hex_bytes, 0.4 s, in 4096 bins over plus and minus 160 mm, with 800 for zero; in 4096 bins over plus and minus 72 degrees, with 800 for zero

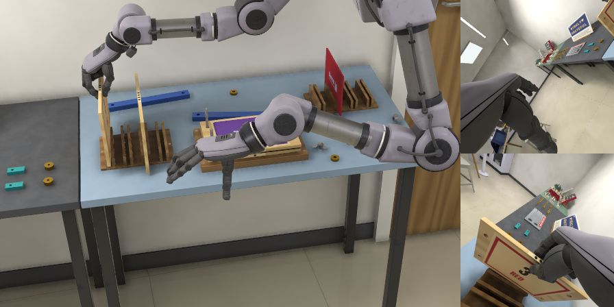R -380 1061 1748, 0 100 0, -99 0 -17, 3, tips 15 38 124, 21 56 125, 5 56 125, -12 41 57, -27 38 53. L -90 954 1205, -39 89 -25, 92 36 -15, 96, tips 15 12 123, 26 -105 124, 5 -106 125, -16 -106 122, -40 -102 103. Base. Camera 1264, -2 59 81, 100 3 0

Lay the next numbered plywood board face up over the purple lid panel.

7E78007E5800800807FFF8008008008008008008008008007FF80C7F17FF80B7EE800800800800800800000800800800800800800800800800800800800800800800800800800
